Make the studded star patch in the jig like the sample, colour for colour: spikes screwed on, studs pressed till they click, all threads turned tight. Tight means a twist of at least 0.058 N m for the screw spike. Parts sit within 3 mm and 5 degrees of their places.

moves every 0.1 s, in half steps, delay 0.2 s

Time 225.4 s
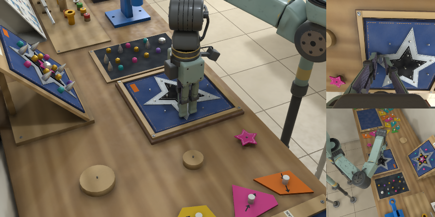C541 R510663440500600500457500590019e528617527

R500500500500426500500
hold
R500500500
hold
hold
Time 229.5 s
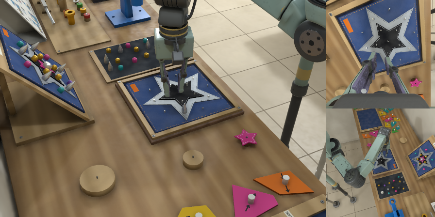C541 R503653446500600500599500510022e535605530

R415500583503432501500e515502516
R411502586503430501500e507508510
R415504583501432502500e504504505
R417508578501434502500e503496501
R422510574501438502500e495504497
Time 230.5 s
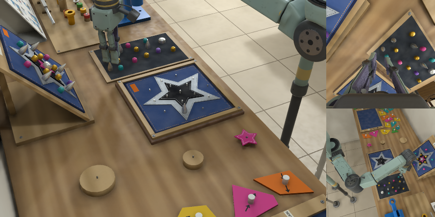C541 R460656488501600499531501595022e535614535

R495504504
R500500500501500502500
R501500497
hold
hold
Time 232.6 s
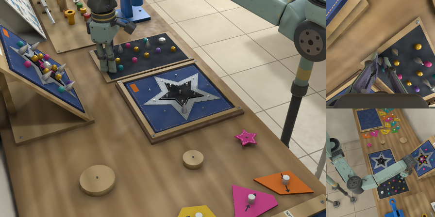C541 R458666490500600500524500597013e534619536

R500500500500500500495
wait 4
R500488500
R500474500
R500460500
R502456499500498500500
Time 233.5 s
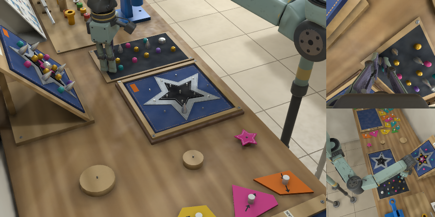C541 R458665490500600500524500597012e534619536

R511466495500492500500
R526478488500486500500
R545486478500474500500e519486515
R563488468500460500500e531472520
R581490456500448500500e534476523
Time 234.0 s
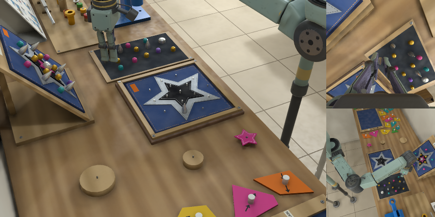C541 R460657489500600500521500598012e535614535

R595492450499440498500e532488524
R604496445499434498500e526504523
R612500442499430496500
R616502441499428496500
R614504442499430498500
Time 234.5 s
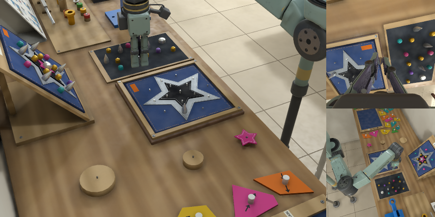C541 R483654477499600501470499596012e544610541

R610506443499432498500
R602510445499436498500
R590514451499442496500e485512492
R574516461499452496500e484510490
R556520472499466498500e485514492
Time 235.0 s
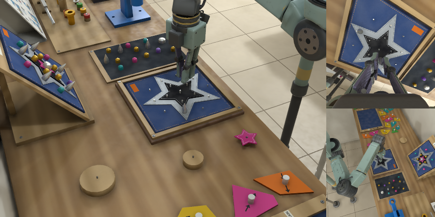C541 R510655463499600500423499564012e544615543

R534520481499480498500
R516512491499490498500
hold
R500500500
hold
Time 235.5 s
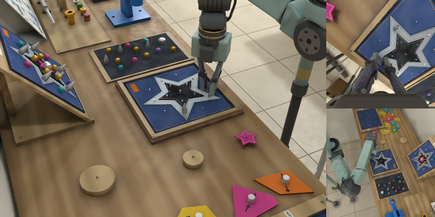C541 R525660455500600500406500535012e541617542

R499502498
R499508498500498500500
R499514498500496500500
R499514498
R500510500
R500506500
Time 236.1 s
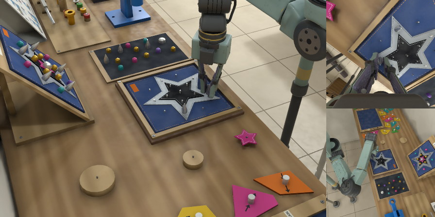C541 R525661454500600500406500534012e541618541

R500506500500508500500
R500504500500548500500
R500502500500594500500e523454506
R500502500500616500500
R500502500500622500500
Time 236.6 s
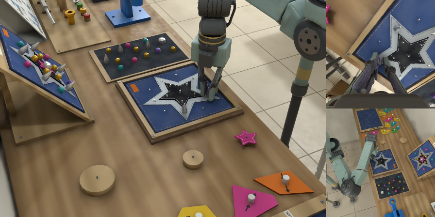C541 R525663454500600500411500546012e541618542

R500502500500622500500
R500502500500618500500e516468499
R500502500500618500500e506488500
R500502500500622500500e502494499
R500502500500622500500e498504501
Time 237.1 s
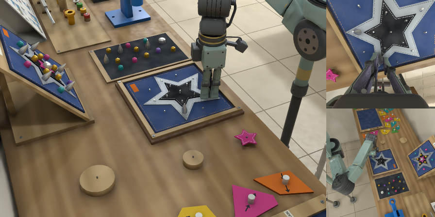C541 R525663454500600500500500600012e548604542

R500502500500622500500e496510501
R499502498500622500500e500498500
R499502498500620500500e500498500
R499502498500622500500e498502501
R499502498500622500500e500498500
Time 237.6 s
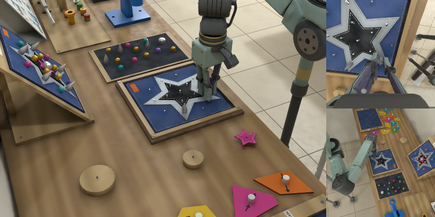C541 R526663454500600500590500544012e548604542

R499502498500622500500e496506501
R499502498500622500500e500498500
R497502499500618500500e502494499
R497502499500622500500e496506501
R498502501500622500500e496510501
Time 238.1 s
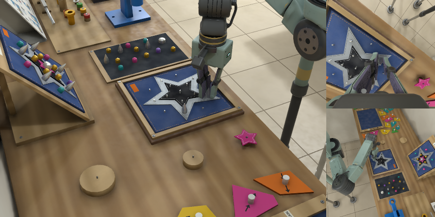C541 R526663454500600500579500439012e548604542

R498502501500620500500e501500502
R498502501500620500500e500500500
R498502501500620500500e500500500
R498502501500620500500e502498499
R498502501500622500500e503498501
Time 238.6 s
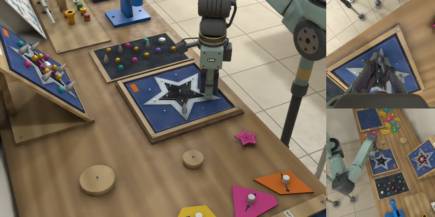C541 R525663454500600500479500402012e548604542

R498502501500622500500e506490500
R498502501500614500500
R500500500500570500500e513474496
R500500500500528500500
R500500500500504500500
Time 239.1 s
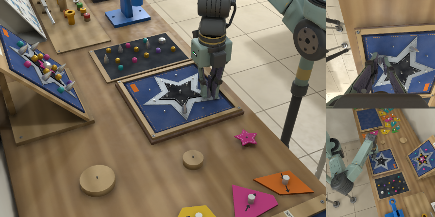C541 R525663454500600500407500464012e550600541

hold
R500500500500498500510
R500500500500500500506
hold
hold
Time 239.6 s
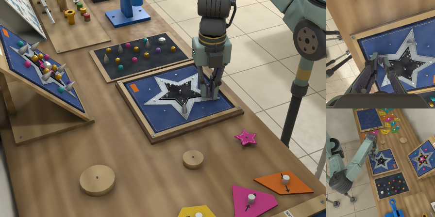C541 R525663454500600500401500484012e550599541

R500500500500492500500
R500498500500450500500
R500496500500406500500
R500498500500384500500
R500500500500380500500e470564503
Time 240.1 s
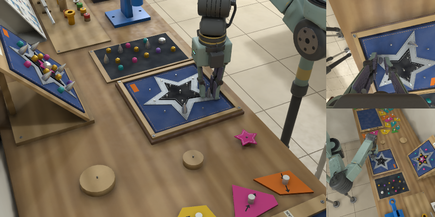C541 R525663454500600500405500470018e549601542

R499500498501380502500
R500500500501382502500e482536495
R502500499500380500500e489522497
R502500499500382500500e497504497
R500500500500380500500e497504497
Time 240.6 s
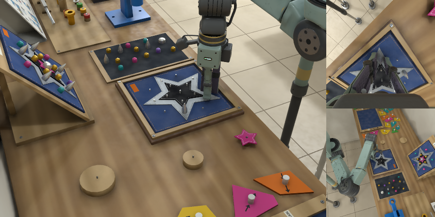C541 R525663454500600500484500401018e542616542

R501500502500378500500e502498499
R500500500500378500500e500498500
R501500502501378502500e502496499
R500500500501380502500e504490501
R500500500500378500500e503496501
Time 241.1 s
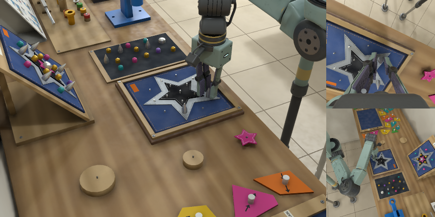C541 R525663454500600500581500441018e542617542

R501500502500378500500e500504500
R501500502500378500500e500504500
R500500500500380500500e497506499
R500500500500378500500e499500498
R498500501500378500500e497504499
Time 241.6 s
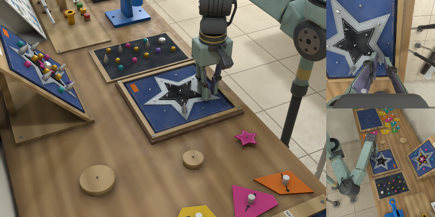C541 R526663454500600500589500546018e542616542

R498500501500382500500e500498500
R500500500500382500500e500500500
R500500500500382500500e500500500
R500500500500382500500e502494499
R500500500500380500500e495508497
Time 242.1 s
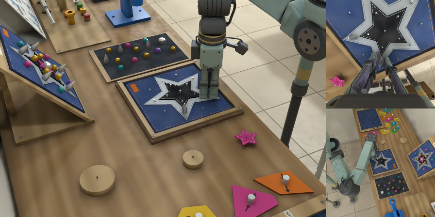C541 R525663454500600500496500600018e542617542

R500500500501378502500
R499502498500388500489
R499502498500428500500
R500500500500476500500
hold
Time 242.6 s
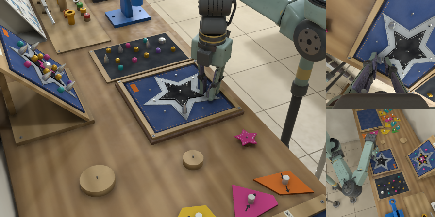C541 R525663454500600500409500543017e539623541

hold
hold
R500498500500508500500
R500500500500550500500e512470505
R500500500500594500500
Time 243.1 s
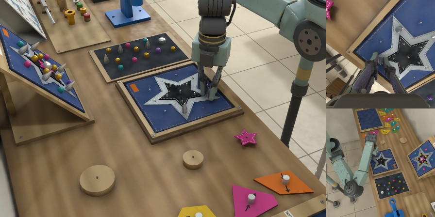C541 R525663454500600500405500533012e538625541

R500500500500618500500
R500500500500620500500e527442506
R500500500500620500500
R500500500500620500500e532436501
R500500500500622500500e525450499
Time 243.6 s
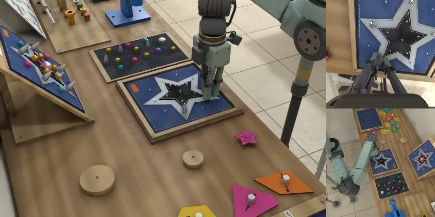C541 R525663454500600500448500585012e543613542

R500500500500620500500e513476500
R500500500500620500500e501500502
R500500500500620500500e502498499
R500500500500620500500e504494499
R500500500500620500500e498504501
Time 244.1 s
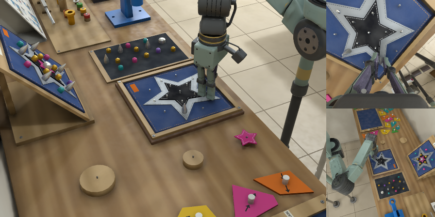C541 R525663454500600500553500585012e548604542

R499500498500620500500e494508500
R499500498500620500500e497500497
R499500498500618500500e498504501
R499500498500618500500e502496499
R499500498500622500500e502494499
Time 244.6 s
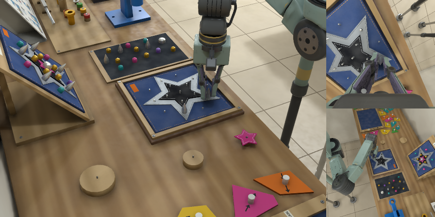C541 R526663454500600500599500488012e548604542

R499500498500620500500e496504499
R497500499500620500500e496506501
R498500501500620500500e502496499
R498500501500622500500e502498499
R500500500500620500500e502498499
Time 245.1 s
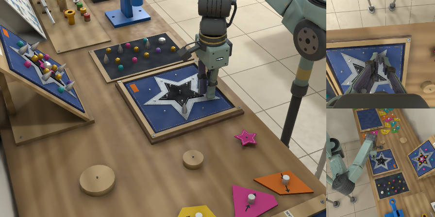C541 R526663454500600500524500403012e547604542

R500500500500622500500e499500498
R500500500500622500500e496506501
R500500500500620500500e506488498
R500500500500610500500
R500500500500570500500
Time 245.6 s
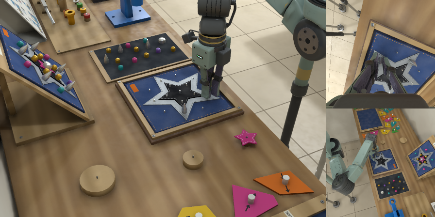C541 R525663454500600500423500436012e548604542

hold
hold
R500500500500500500500
R500500500500500500510
R500500500500500500507
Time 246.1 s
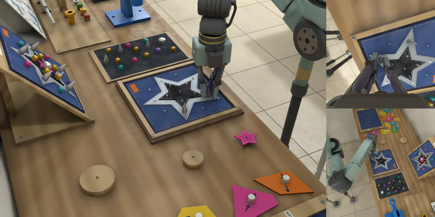C541 R525663454500600500401500484012e551598541

hold
hold
R500500500500492500500
R500500500500450500500e483534505
R500498500500406500500
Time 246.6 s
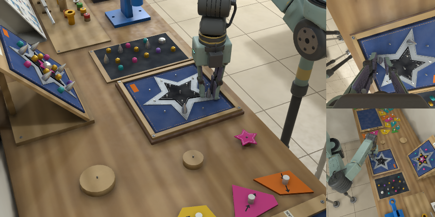C541 R525663454500600500401500484019e551598541

R500500500500382500500
R500500500500380500500
R499500498500380500500e468564497
R500500500500378500500e480540496
R500502500501380502500e491518497
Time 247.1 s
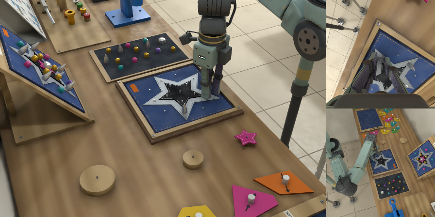C541 R525663454500600500451500413019e545610542

R502500499501380502500e499498498
R502500499500382500500e497504499
R501500502500380500500e502498499
R500500500500380500500e500500500
R501500502500382500500e497506497
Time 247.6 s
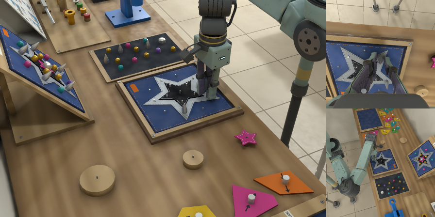C541 R526663454500600500558500418019e542616542

R500500500500382500500e500500500
R500500500500378500500e498504501
R501500502500380500500e503498501
R500500500500382500500e505490503
R500500500500380500500e500498500
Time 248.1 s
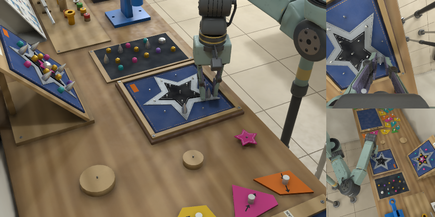C541 R526663454500600500599500515019e542617542

R500500500500380500500e500498500
R498500501500380500500e497504499
R499500503500378500500e503498501
R500500500500380500500e500500500
R500500500500382500500e498504501
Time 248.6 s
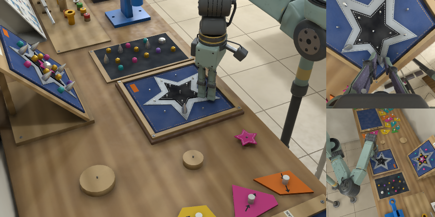C541 R525663454500600500529500596019e542616542

R499500498500378500500e498502501
R497500499500378500500e496508501
R500500500500378500500
R500500500500388500489
R500500500500428500500
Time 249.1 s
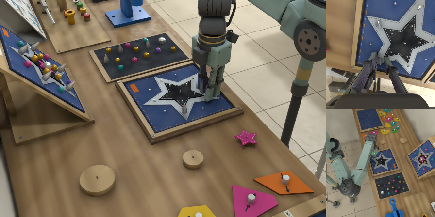C541 R525663454500600500428500569019e541617542

hold
R500500500
R500500500500500500500
hold
R500500500500508500495e505488503
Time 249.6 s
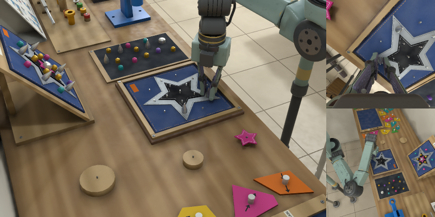C541 R525663454500600500406500533012e538625541

R500500500500550500500
R500500500500594500500
R500500500500618500500
R500500500500618500500e526442504
R500502500500622500500
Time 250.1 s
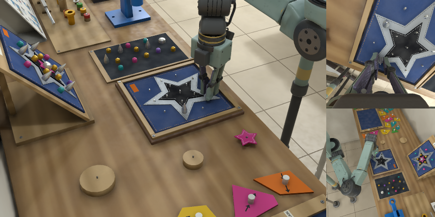C541 R525663454500600500430500571012e541619542

R502502499500618500500e531436499
R502502499500620500500e524450497
R502502499500620500500e512476498
R500502500500622500500e500500500
R500502500500622500500e496508501
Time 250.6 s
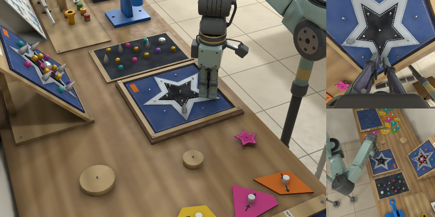C541 R525663454500600500522500598012e548604542

R500502500500620500500e497504499
R499502498500618500500e496504499
R499502498500620500500e498500501
R499502498500620500500e500496500
R500502500500622500500e498504501
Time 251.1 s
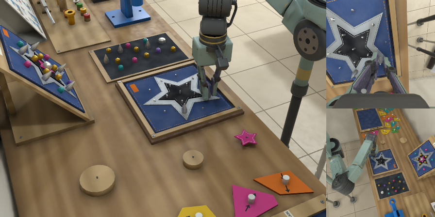C541 R526663454500600500599500512012e548604542

R500502500500620500500e496510501
R500502500500618500500e502496499
R500502500500622500500e500500500
R500502500500622500500e498504501
R498502501500618500500e501500502
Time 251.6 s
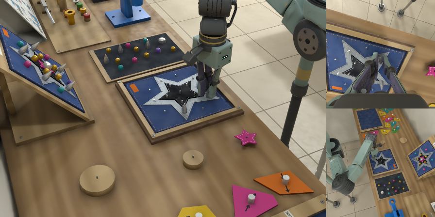C541 R526663454500600500564500423012e548603542

R498502501500620500500e496506499
R498502501500622500500e501500502
R500502500500620500500e502496499
R500502500500620500500e499506503
R500502500500620500500e507490502
